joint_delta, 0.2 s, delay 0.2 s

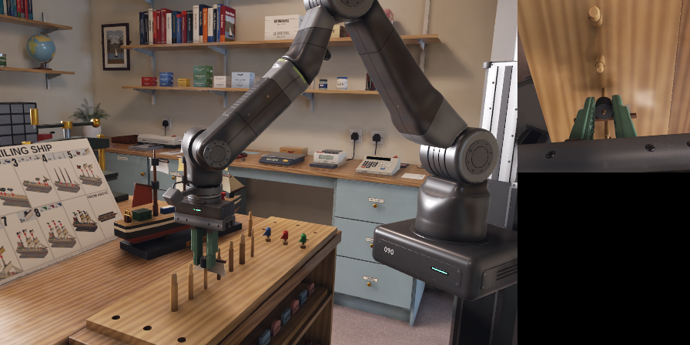R joints 13 53 80 0 47 -43, 577 -186 80, 0 0 -100, 50 -86 0, 20. Torso joints 488. Base. Camera 928 543 403, -54 -82 -18, -84 54 3

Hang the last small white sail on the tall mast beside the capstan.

R500479498500523500492 B500500500
